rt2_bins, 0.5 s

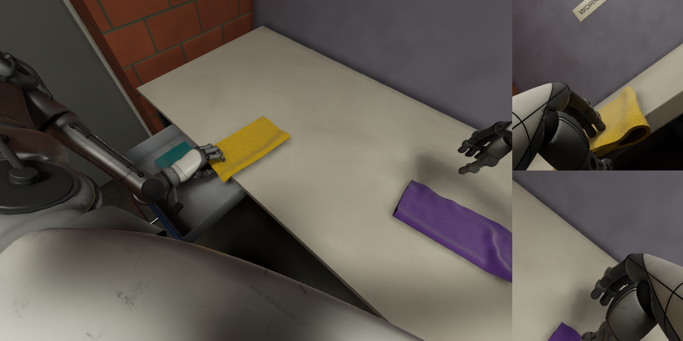R 571 -324 1017, 3 10 -99, 98 -20 1, 46, tips 14 20 134, 25 82 135, 6 82 135, -11 82 131. L 439 301 824, 60 -25 -76, -71 29 -65, 38, tips 14 -23 134, 25 -77 136, 7 -78 135, -11 -77 131. Base. Head 22 58. Camera 118 26 1430, 49 20 -85, 37 -93 0

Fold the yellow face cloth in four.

0 128 128 128 128 128 128 144 128 128 128 128 128 128 128 128 128 128 128 128 130 128 132 140 156 129 199 129 124 128 128 133 128 128 134 128 128 132 128 128 128 128 128 128
